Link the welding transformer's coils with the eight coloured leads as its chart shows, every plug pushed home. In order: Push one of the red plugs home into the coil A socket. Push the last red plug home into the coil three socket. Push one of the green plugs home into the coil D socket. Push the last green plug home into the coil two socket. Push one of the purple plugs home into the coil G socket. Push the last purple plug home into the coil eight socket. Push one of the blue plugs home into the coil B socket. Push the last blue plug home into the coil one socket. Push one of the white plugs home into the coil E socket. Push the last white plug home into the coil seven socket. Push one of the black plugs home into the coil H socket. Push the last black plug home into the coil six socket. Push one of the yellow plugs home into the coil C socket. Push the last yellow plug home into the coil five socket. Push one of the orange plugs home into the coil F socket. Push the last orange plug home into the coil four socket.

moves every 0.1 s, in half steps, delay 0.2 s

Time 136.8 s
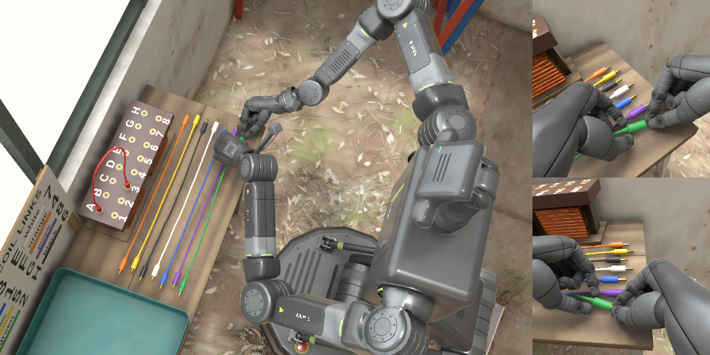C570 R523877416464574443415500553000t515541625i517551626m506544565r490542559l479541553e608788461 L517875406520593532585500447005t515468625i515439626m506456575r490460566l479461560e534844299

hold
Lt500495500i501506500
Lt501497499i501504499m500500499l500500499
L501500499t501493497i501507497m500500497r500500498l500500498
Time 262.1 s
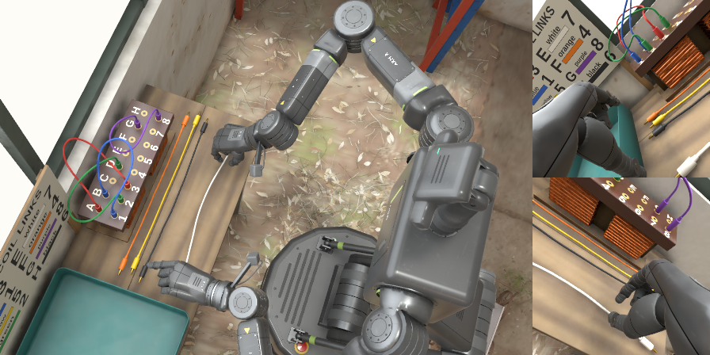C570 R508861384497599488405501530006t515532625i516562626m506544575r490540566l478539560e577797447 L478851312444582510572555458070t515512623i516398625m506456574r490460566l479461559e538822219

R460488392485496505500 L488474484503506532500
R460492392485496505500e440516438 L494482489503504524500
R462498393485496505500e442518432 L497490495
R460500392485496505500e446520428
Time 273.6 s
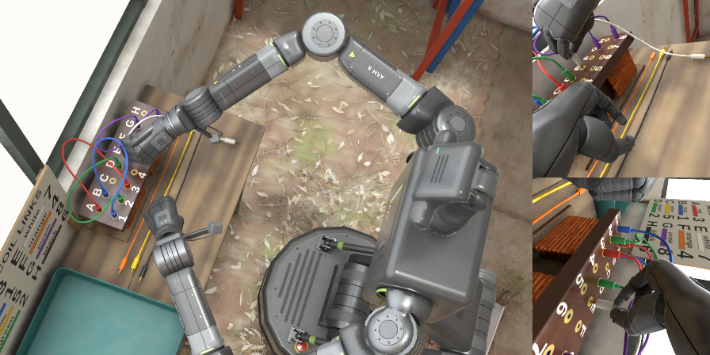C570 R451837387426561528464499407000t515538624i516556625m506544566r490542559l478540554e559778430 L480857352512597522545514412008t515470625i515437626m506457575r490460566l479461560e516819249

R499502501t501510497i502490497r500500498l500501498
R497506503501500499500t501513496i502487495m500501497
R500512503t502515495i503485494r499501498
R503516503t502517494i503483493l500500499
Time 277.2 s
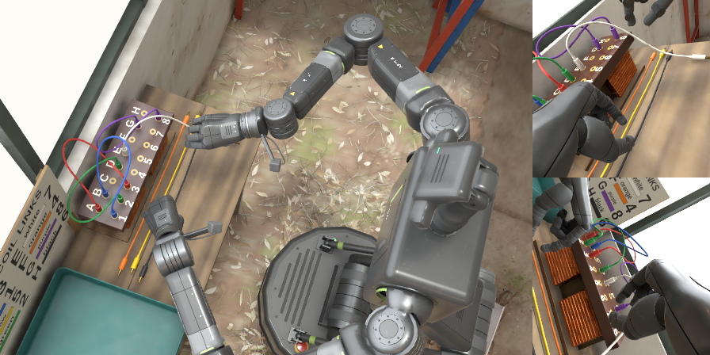C570 R492837392441579519421450464005t515532624i515562625m507544574r490540566l479539560e592813451 L480857352512597522545514412008t515470625i515437626m506457575r490460566l479461560e516819249

R532514521469526502500
R532514521469528502500t500502500i500497500 L503498503t500498500i500501500
R531514520470528500500t500504500i500495500 L510498525499502499500
R531516520470528500500 L520500553497504495500
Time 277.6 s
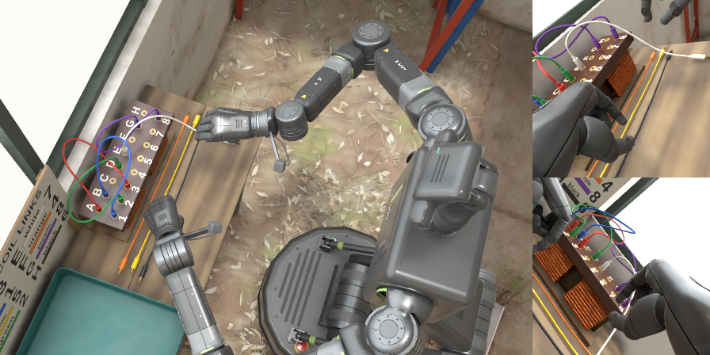C570 R498840396444582512417444490005t515533624i515561625m507544574r490540566l479539560e598819451 L480857353512597522545514412008t515469625i515437626m506457575r490460566l479461560e516819250

R532518521469528499500t500504500i501495500 L530500581497506492500i500501500e480500573
R531520522469526502500t500504500i501495500 L535502593497508489500e481498585
R532520521469526502500i501495500 L538502601497508489500
R532520521469528502500t500504500i500495499e530514500 L540502603497508489500
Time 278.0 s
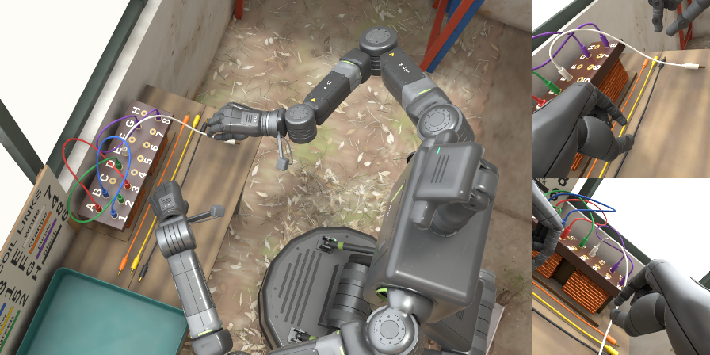C570 R504844400445583504419445521000t515538624i516554626m507544574r490540566l479539560e605824451 L485858369520596519541509409006t515468625i515439626m506457575r490460566l479461560e513819262

R534520519470528500500t500504500 L538504601497508489500
R532524518470528500500t500503500i500498500 L539506600497508489500
R532524518469526499500t501504499i501495499m500500499r500500499l500500499 L538508598497506489500
R531524520469526499500t500504498i501493498m500500497r500500497l500500497 L538508598498506490500
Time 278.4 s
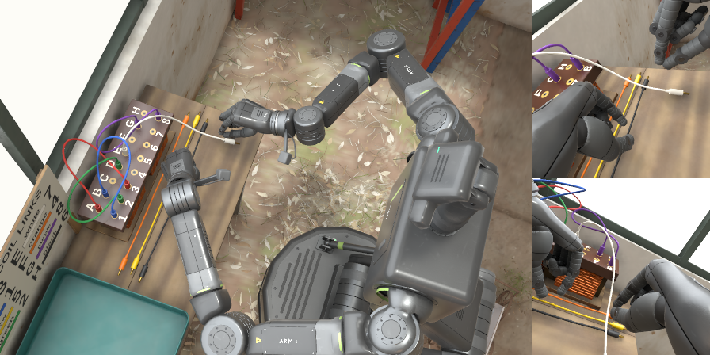C570 R510848404445583498424451544000t515540625i516553626m507544574r490540566l479539560e611827451 L492859386528595515537504407006t515468625i516439626m506457575r490460566l479461560e512819283

R532524521470528500500t500505498 L536518586498506490500
R532526518469528502500m500500497r500500497l501500497 L538530569498506493500
R531524517469528502500m500500497r500501498l501501498 L533540541
R532524515470526500500r500501498 L525538520
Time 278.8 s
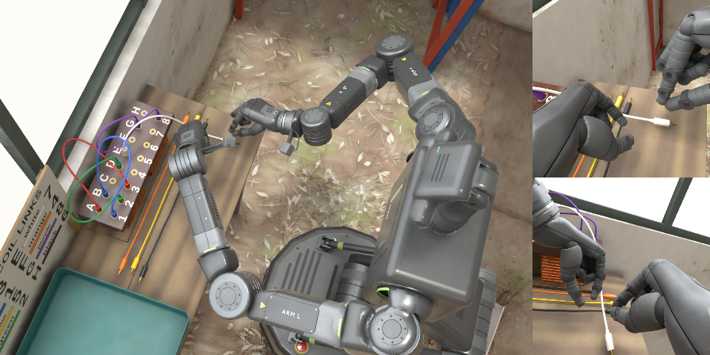C570 R516854408443582490435463566000t515540624i517551625m507544571r490540563l479539557e617830450 L500863404535593512533500406006t515468625i516439626m506457575r490460566l479461560e517819302

R532524518470526500500t501505499i501496499m500500498e530500500 L513526504
R532526518470526500500e530496503 L506510500
R534526519470528500500
R532528518469528499500
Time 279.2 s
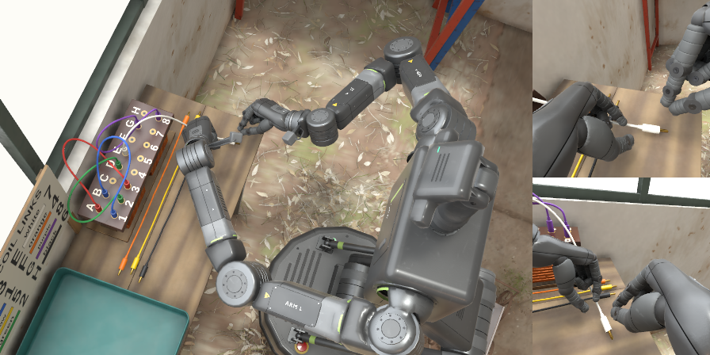C570 R522859411441579483448479583000t515540625i517551626m507544568r490541561l479540555e623830450 L503868407535593512533500406006t515468625i516439626m506457575r490460566l479461560e519822304

R526534516470526500500t500504498r500500499
R516542512473524500500
R499546501483516501500
R484546494
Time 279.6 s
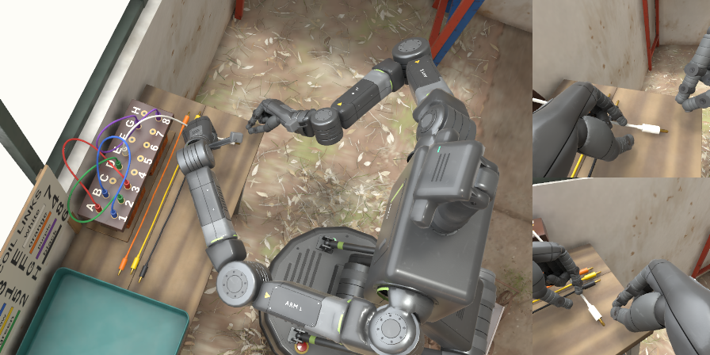C570 R527866415437575478464497593000t515540624i517551626m507544568r490541561l479540555e628832449 L503868407535593512533500406006t515468625i516439626m506457575r490460566l479461560e519822304

R485530492
hold
Ri501497499
R501498499
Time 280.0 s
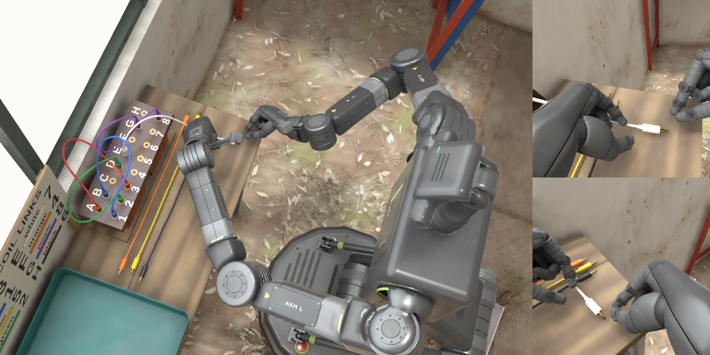C570 R524872414436574478467500594000t515540624i517551625m507544568r490541561l479540555e627836446 L503868407535593512533500406006t515468625i516439626m506457575r490460566l479461560e519822304

hold
Rt500504499i500498499
R500496497r500500501
R498496496t500503499i500500499m500500501 L500498494
Ri500501500m500500502r500500502l500499501
Rl500499502
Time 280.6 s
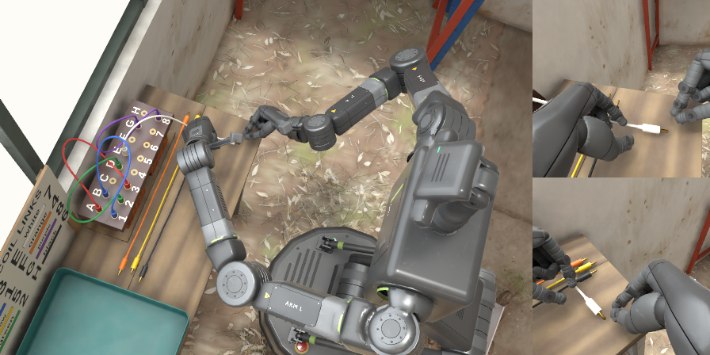C570 R524872414436574478467500594000t515538625i518549625m507544569r490541561l479540555e627836446 L503868407535593512533500406006t515468625i516439626m506457575r490460566l479461560e519822304

Rm500500502
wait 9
Ri500502500
hold
hold
hold
hold
hold
Rt500503498
hold
Rt500504499i500501500m500500499
R500496500500498500500t500504499l500500499 L501498499500502500500t500502500i500498500
R500490506503490500500t500500499i500505501m499500500l501500500 L503498503499508501500e499488513
R501484514507480498500t500493500i499515503m500500503r500500502l500500502 L506498508499516504500e500478524
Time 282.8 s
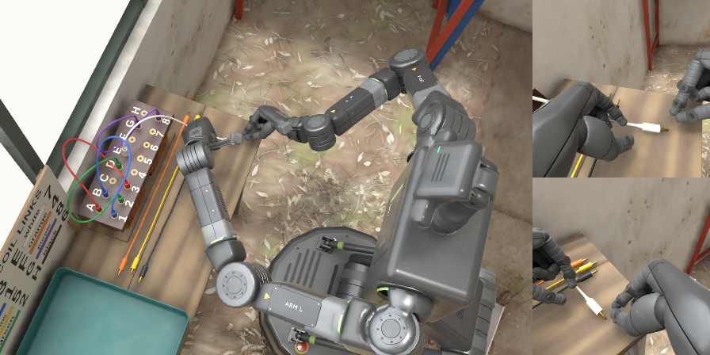C570 R524872414436574478467500594000t514538624i518549625m507544571r490541563l479539557e627836446 L503868406535593512533500406006t515468625i516439626m506457575r490460566l479461560e519822304

R501476520513470498500t500490500i498515501m500500504l500500502 L509498514498526509500e504468538
R501472525514466499500i498515500r500500502l500500502 L512502516495532512500e510466549
R500470527514462499500t500496500i498507498r500500502 L511500515495532512500e514466553
R500470527514460496500i499503499 L511500512495530509500e518474551
